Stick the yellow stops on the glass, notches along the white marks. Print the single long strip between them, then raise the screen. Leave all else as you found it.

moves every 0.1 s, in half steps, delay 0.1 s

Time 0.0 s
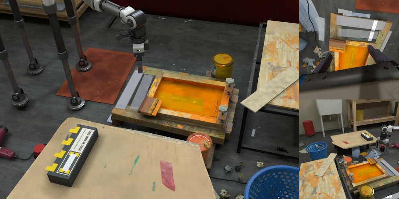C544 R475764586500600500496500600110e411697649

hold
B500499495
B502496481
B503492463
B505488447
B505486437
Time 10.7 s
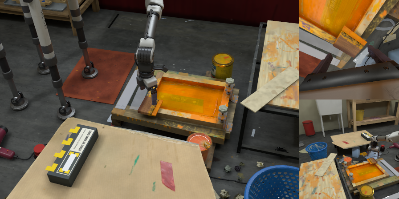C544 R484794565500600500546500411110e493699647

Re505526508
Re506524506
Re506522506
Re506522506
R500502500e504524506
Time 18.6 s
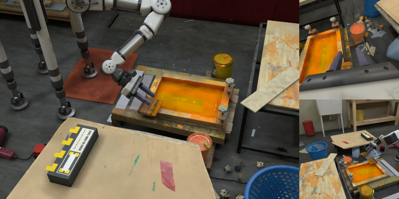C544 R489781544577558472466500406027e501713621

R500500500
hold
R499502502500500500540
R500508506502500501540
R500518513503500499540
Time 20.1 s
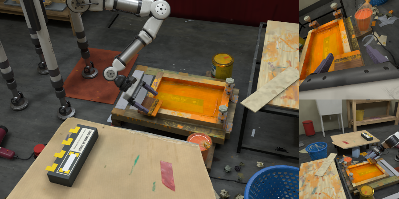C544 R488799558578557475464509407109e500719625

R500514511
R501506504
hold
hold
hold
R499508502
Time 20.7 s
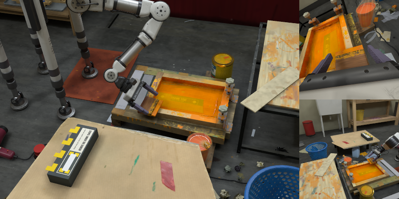C544 R488802560578557476464511407110e499720626

R499516502
R500520506503500499500
R503516510
R505510510
R505506508
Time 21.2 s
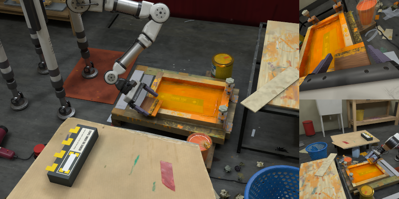C544 R489806562579557477464512408110e499722625

R504508508493500502500
R502512505487500506500
R499514502485500507500
R500512500485500505500e493514531
R499510502490500503500
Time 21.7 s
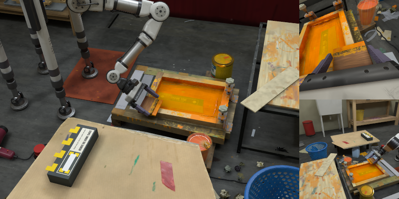C544 R489808563577557472464503407110e499722629

hold
R500500500
R500500500500500500485
hold
hold
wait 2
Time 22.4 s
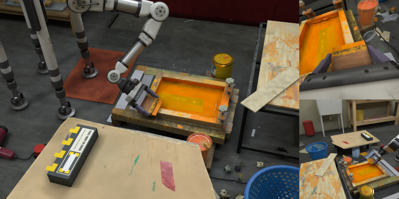C544 R489809563576557470464500407107e498724632

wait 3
R500490500
R500482500
R501468498
R500462500
R500464500
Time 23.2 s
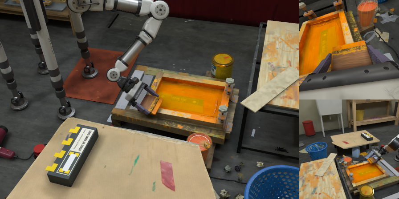C544 R489806563576557470464500407107e498722633

R500474500
R500486500
R500494500
hold
hold
R500488500
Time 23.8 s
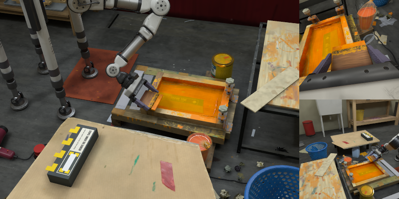C544 R489800563576557470464500407107e499718634

R501474498
R500452489
R501436475
R500428447
R499432421
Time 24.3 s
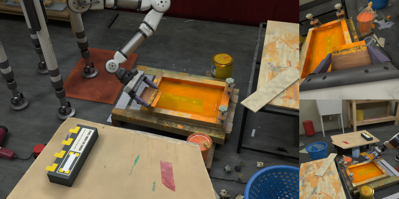C544 R489790560576558470464500407107e501712633

R498436406
R499438404
R498442401
R496450399498500499500
R494462394498498499500
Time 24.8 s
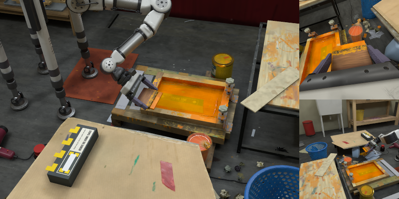C544 R489776539576558471464500407107e501711619

R493470391
R492482388500498500500
R492490388500498500500
R490498388500498500500
R487502389498498499500e462506405
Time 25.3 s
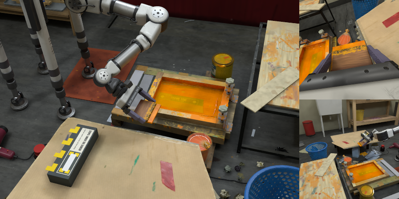C544 R487770509577558473466500406107e495714591

R487504389498496499500e456504405
R489506390
R489512400500498500500
R492518416
R494530447
